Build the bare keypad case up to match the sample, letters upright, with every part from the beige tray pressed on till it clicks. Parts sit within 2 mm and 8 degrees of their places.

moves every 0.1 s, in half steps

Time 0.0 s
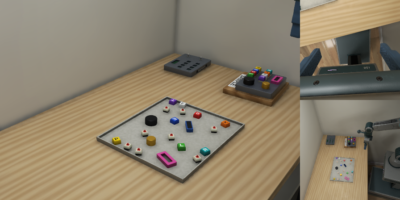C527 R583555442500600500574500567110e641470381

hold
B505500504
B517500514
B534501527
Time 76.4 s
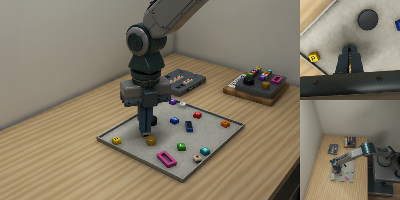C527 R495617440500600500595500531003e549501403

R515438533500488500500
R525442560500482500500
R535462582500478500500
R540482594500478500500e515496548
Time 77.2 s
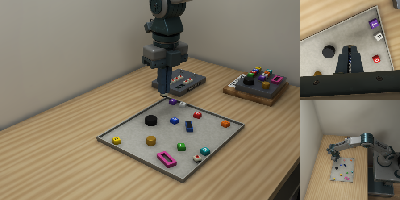C527 R508605471500600500583500556003e558497421

R540502598500478500500
R540500598501478502500
R541498595501478502500
R539500592500480500500
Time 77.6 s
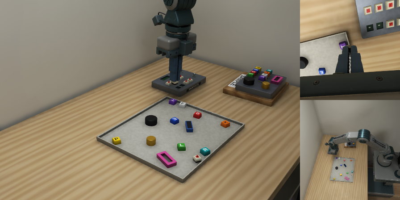C527 R516606492500600500572500569003e561500434

R534508581502482499500
R528516565502484499500
R518524538501488502500
R508526519
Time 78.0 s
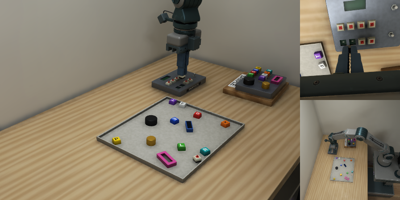C527 R522608505500600500564500577003e563505443

R502518506500498500500
hold
hold
hold
R502510499
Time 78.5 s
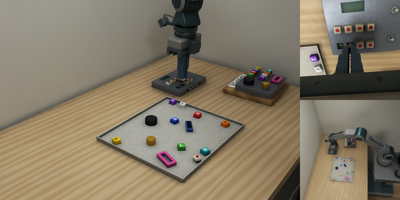C527 R522611506500600500563500577003e563506444

R502520499500498500500
R502520499
R500512500
R500508500
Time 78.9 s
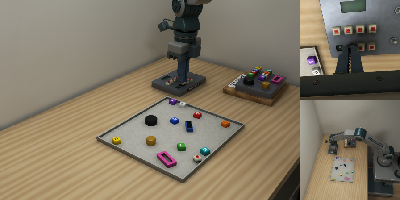C527 R522614506500600500563500578003e562507445

R500508500
R500512500
R500516500
R500520500
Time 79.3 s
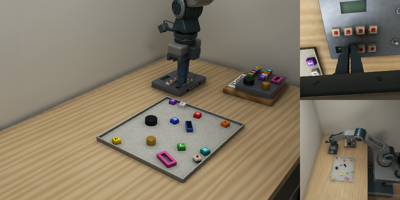C527 R522615506500600500563500578003e562508446

R500526500e488512500
R500526500
R500522500
R500510500
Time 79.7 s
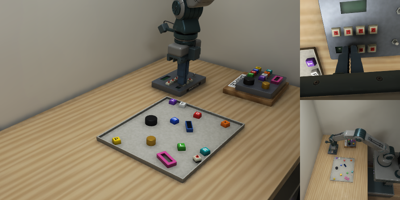C527 R522616506500600500563500578003e561508445

R500498500
R500496500
hold
hold
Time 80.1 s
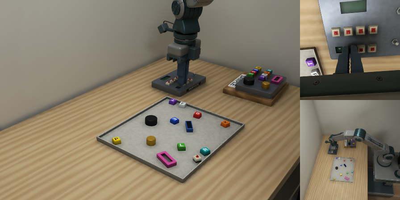C527 R522616506500600500563500578003e561508445

R500496500500500500510
R500496500500500500506
hold
hold
hold
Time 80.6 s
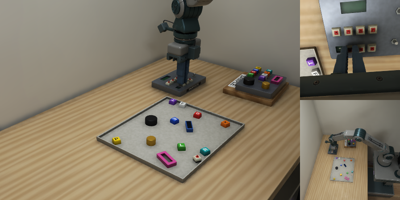C527 R522615506500600500563500578007e561508445

hold
R502484489500502500500
R501468473500504500500
R501470440500508500500
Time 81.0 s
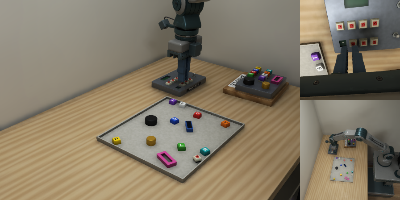C527 R522611502500600500564500577007e562505443

R499484410500514500500
R500492395500516500500
R501494392500516500500
R503496391499516498500
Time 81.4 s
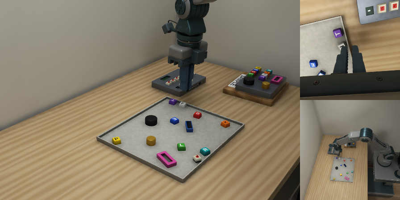C527 R523610481500600500572500569007e564495430

R503496391499516498500
R501496392500516500500
R501496392500516500500
R501498392499516498500
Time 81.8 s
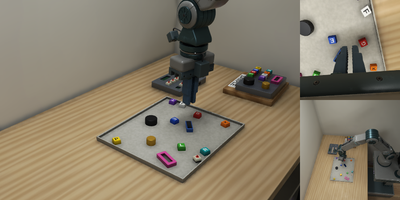C527 R523609458500600500580500560007e566488416

R503498391499516498500
R501498392500516500500
R503498391500516500500
R502500394500516500500
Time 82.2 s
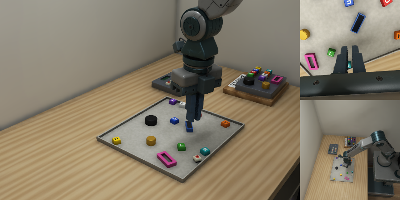C527 R524609435500600501587500550007e570484404

R501500396498516501500
R502500408497514499500
R502500422499512498500
R500504445500508500500
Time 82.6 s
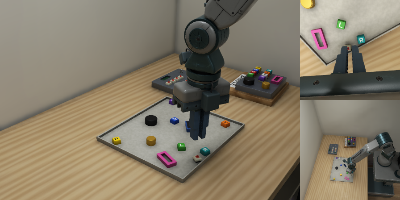C527 R524609417500600500591500541007e573482394

R500508467500504500500e499502477
R500506486
hold
R500500500
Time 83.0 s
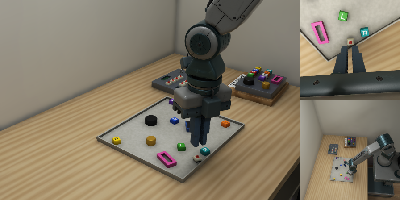C527 R524610414500600500592500540007e573482391

hold
hold
hold
R501516502500502500500
R501534502
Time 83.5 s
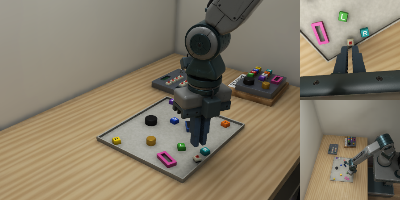C527 R524611414500600500592500540007e572483391

R501540502
R501536502
R500524500
R500516500
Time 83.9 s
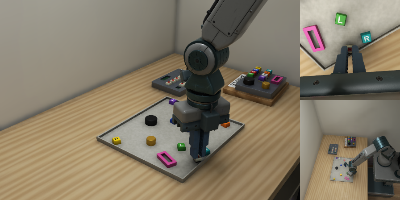C527 R524618414500600500592500539007e566486392

R500506500
hold
hold
R502504499500500500492
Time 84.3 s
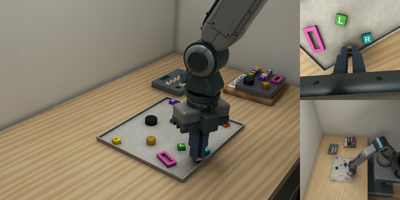C527 R524619414500600500592500539007e566486392

hold
hold
R500504500
hold
hold
